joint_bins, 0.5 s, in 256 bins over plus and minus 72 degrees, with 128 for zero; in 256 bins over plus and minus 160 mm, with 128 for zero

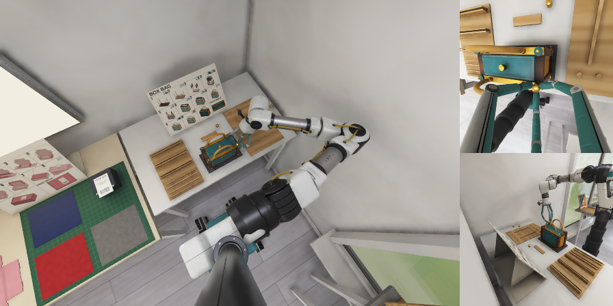R joints 23 82 -33 136 89 -75 167, 381 -288 149, 0 31 -95, -48 -83 -28, 15, tips 0 -15 199, 11 8 199, -12 7 199. Torso joints 432. Base. Camera 28 -40 1125, 31 -18 -93, -50 -87 0

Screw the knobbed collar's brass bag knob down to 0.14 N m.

129 128 128 128 128 127 72 32 128 124 128 131 130 128 125 130 128 128 128 128 128
